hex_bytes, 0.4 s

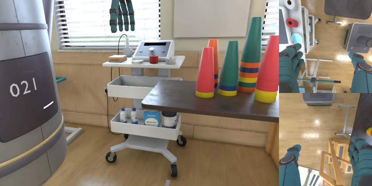R 373 -6 309, 0 100 0, 30 0 95, 202, tips 0 -119 232, 37 116 235, 0 116 235, -37 116 235. L -102 4 1132, 0 100 0, -23 0 -97, 194, tips 0 113 232, 37 -109 235, 0 -109 235, -37 -109 235. Camera 1102, -1 33 95, 100 3 0

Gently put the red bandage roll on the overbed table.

7FF80980280080080000080080080080080080080080080080080080093764E8C58318264822FE8007A78068008B48058008B48058008B4805
